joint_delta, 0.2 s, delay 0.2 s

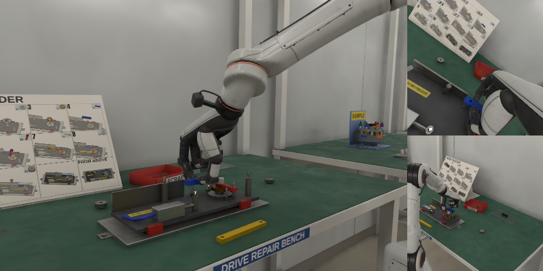R joints -57 14 107 -51 42 58, 449 479 51, -1 1 -100, 96 29 0, 3, tips 25 49 154, 27 82 156, 9 64 89, -15 61 79, -31 59 72. Torso joints 367. Camera -282 726 259, 94 -33 -12, -33 -94 0

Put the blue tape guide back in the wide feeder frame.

R496508501477506530497t503515493i501486492m500500500r500501500l501500500
